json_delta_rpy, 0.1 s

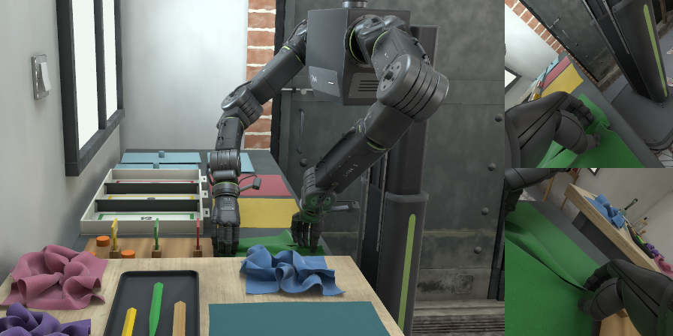R 409 203 12, 0 2 -100, 17 98 3, 16, tips 13 28 103, 18 54 105, 4 59 105, -10 54 102, -23 56 91. L 224 232 12, 0 -2 -100, 18 98 -2, 21, tips 13 -25 103, 18 -59 105, 3 -58 105, -10 -56 102, -23 -56 92. Base. Camera 681 1340 501, -26 -93 -25, -97 26 3

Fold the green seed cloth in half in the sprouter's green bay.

{"right": {"grip": 0.70, "thumb": {"thumb_x": -0.2, "thumb_y": -8.8, "thumb_z": -0.4}, "index": {"index_x": -0.2, "index_y": 9.1, "index_z": -0.5}, "middle": {"middle_x": 0.0, "middle_y": 8.1, "middle_z": -0.2}, "ring": {"ring_x": 0.0, "ring_y": 4.4, "ring_z": 0.3}, "little": {"little_x": -0.1, "little_y": 5.5, "little_z": -0.2}}, "left": {"grip": 0.28, "thumb": {"thumb_x": 0.6, "thumb_y": 1.1, "thumb_z": 0.7}}}
